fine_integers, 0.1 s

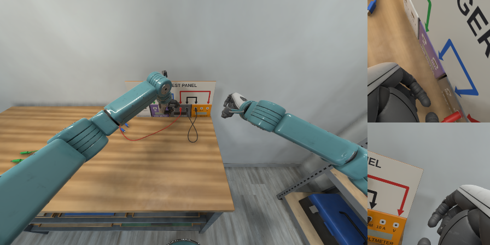R 604 -175 145, 46 32 -83, 88 -30 37, 11, tips 18 29 106, 17 66 108, 6 44 74. L 682 42 88, 46 -63 -62, -3 -71 70, 5, tips 18 -33 106, 18 -62 108, 6 -45 64. Base. Head 0 43. Camera 168 0 474, 73 0 -68, 0 -100 0
60403,-17500,14516,23410,18340,9013,1116,1752,2868,10633,1732,6563,10819,650,4405,7402,68237,4200,8821,23009,1945,5727,534,1773,-3279,10556,1785,-6152,10805,621,-4473,6388,0,0,0,4,7503

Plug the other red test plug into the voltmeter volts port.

59316,-19365,14700,24973,16450,8779,1132,1753,2846,10636,1702,6566,10810,648,4407,7415,65597,6656,10674,23354,312,5146,526,1774,-3266,10652,1750,-6171,10798,621,-4473,6988,1,-3,0,8,7502
